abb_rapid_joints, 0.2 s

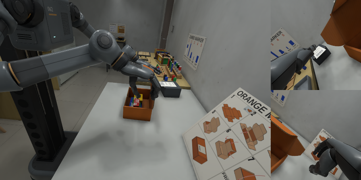R joints 2 56 -13 126 24 -61 43, 562 -300 1015, 24 0 -97, 97 0 24, 36, tips 17 21 124, 26 73 125, 6 73 125, -15 73 121. L joints 23 50 -51 108 3 -51 64, 603 157 901, 25 -3 -97, -96 12 -25, 27, tips 58 -103 74, 33 -140 100, 6 -153 101, -22 -141 101. Torso joints 717. Base. Camera 518 -720 1249, 2 88 -47, 100 2 8
T_ROB_R: MoveAbsJ [1.5,56.3,-13.1,126.3,23.6,-61.1,43.1], vmax, fine, tool0;
T_ROB_R: g_MoveTo 35.8;
T_ROB_R: Set_thumb [17.0,20.6,123.7];
T_ROB_R: Set_index [25.9,72.6,124.5];
T_ROB_R: Set_middle [5.6,73.1,124.6];
T_ROB_R: Set_ring [-14.9,73.3,121.0];
T_ROB_L: MoveAbsJ [22.8,49.9,-50.6,107.9,3.2,-50.9,64.4], vmax, fine, tool0;
T_ROB_L: g_MoveTo 26.8;
T_ROB_L: Set_thumb [58.1,-102.9,73.6];
T_ROB_L: Set_index [32.9,-139.7,100.5];
T_ROB_L: Set_middle [5.6,-152.9,101.1];
T_ROB_L: Set_ring [-21.5,-141.2,101.0];
Set_torso [716.6];
Set_base [0.0,0.0,0.0];

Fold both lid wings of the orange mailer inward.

T_ROB_R: MoveAbsJ [-7.6,57.2,-8.6,125.2,24.4,-52.0,39.2], vmax, fine, tool0;
T_ROB_R: g_MoveTo 35.6;
T_ROB_R: Set_thumb [17.1,20.4,123.7];
T_ROB_R: Set_index [26.4,72.9,124.5];
T_ROB_R: Set_middle [5.6,73.0,124.5];
T_ROB_R: Set_ring [-15.4,73.2,121.0];
T_ROB_L: MoveAbsJ [22.7,50.0,-50.6,107.9,3.0,-50.8,64.5], vmax, fine, tool0;
T_ROB_L: g_MoveTo 26.9;
T_ROB_L: Set_thumb [58.4,-103.0,74.0];
T_ROB_L: Set_index [32.9,-142.6,96.6];
T_ROB_L: Set_middle [5.6,-153.0,100.9];
T_ROB_L: Set_ring [-21.5,-144.3,96.9];
